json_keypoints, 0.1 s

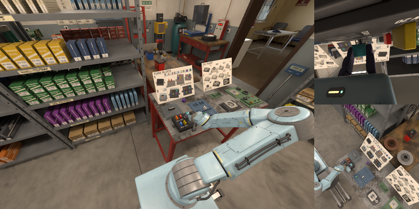R 426 -269 949, 81 0 -58, 0 100 0, 27. Base. Camera 16 153 1581, 67 -27 -69, -38 -93 0
{"arm": {"points": [328.2, -269.3, 1019.3, 425.8, -292.8, 949.4, 425.7, -245.9, 949.2]}, "base": [0.0, 0.0, 0.000]}

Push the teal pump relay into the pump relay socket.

{"arm": {"points": [328.3, -269.1, 1010.4, 425.7, -279.3, 940.4, 425.7, -259.3, 940.3]}, "base": [0.0, 0.1, 0.000]}
